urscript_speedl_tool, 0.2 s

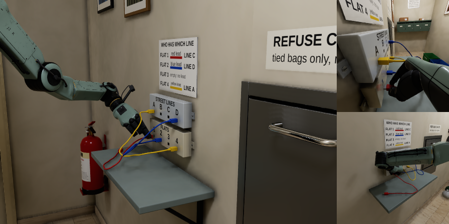R -88 331 1316, 61 79 10, 21 -4 -98, 0, tips 14 44 148, 21 72 152, 8 54 75, -13 52 68. Camera 434, 0 18 98, 100 0 0

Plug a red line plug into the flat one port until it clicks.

speedl(in_tool([0.000, 0.008, -0.001, 0.44, -0.14, 0.35]), a=5)
rq_move(255)
set_thumb([0.000, 0.000, 0.000])
set_index([0.000, 0.000, 0.000])
set_middle([0.000, 0.000, 0.000])
set_ring([0.000, 0.000, 0.000])
